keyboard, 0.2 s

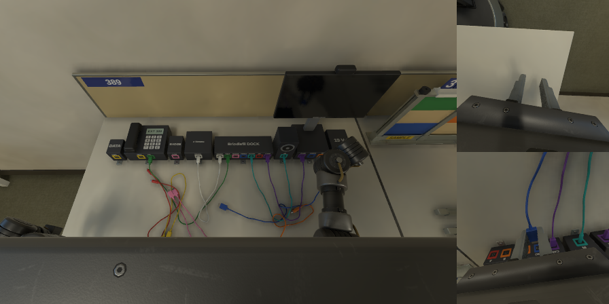R 364 750 350, -1 99 17, -100 0 -6, 19. L -531 753 78, 0 100 0, -98 0 17, 30. Base. Head 0 60. Camera 829, 0 87 50, 100 0 0

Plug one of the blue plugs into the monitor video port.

R> a2 f17 w30 e2 x19
